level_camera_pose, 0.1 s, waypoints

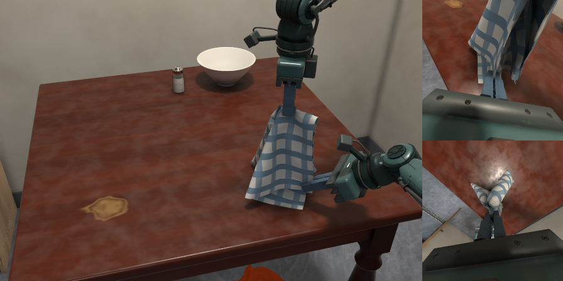R 151 448 772, 1 100 -1, 26 1 97, 7. L 203 614 729, -70 58 42, 51 0 86, 2. Camera 664, -1 56 83, 100 1 0
R538612443501600499526501597007 L551654432430558542551500586002

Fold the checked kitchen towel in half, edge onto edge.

R535610447501600499525501597006 L549648433430558542552500586004
